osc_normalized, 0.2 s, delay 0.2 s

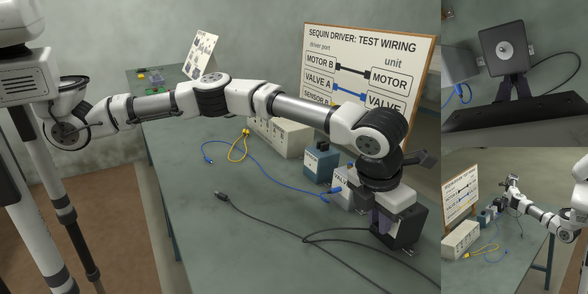R 760 -486 59, 27 -1 -96, -8 -100 -1, 15. Base. Camera 312 -751 484, 35 81 -48, 90 -42 -6

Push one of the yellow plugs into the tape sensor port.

[0.000, 0.000, 0.000, 0.000, 0.000, 0.000, 0.48, 0.000, 0.000, 0.000]
